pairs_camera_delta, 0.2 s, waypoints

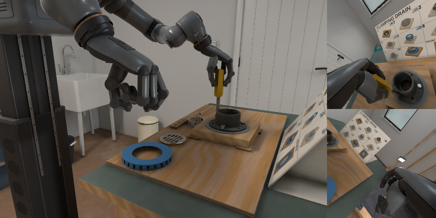R -47 6 405, 1 96 27, 96 6 -26, 9, tips 17 29 107, 25 64 109, 6 44 75, -13 40 67. L 199 -95 801, 2 96 26, -99 5 -13, 25, tips 17 -26 124, 25 -66 125, 6 -69 125, -13 -40 66. Base. Camera 319, 0 -96 -27

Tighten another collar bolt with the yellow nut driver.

R: position x=+0 y=+0 z=+0 rotation rx=+0.0 ry=+0.3 rz=+0.0 grip=+1 thumb thumb_x=+0 thumb_y=+0 thumb_z=+0 index index_x=+0 index_y=+1 index_z=+0 middle middle_x=+0 middle_y=+0 middle_z=+0 ring ring_x=+0 ring_y=+0 ring_z=+0 | L: position x=-5 y=+2 z=+1 rotation rx=+1.1 ry=+49.4 rz=+14.0 grip=-20 thumb thumb_x=+3 thumb_y=-29 thumb_z=-11 index index_x=-1 index_y=+13 index_z=-5 middle middle_x=+0 middle_y=+15 middle_z=-6 ring ring_x=+0 ring_y=+0 ring_z=-3 | base forward=+0 left=+0 turn_left=+0.0
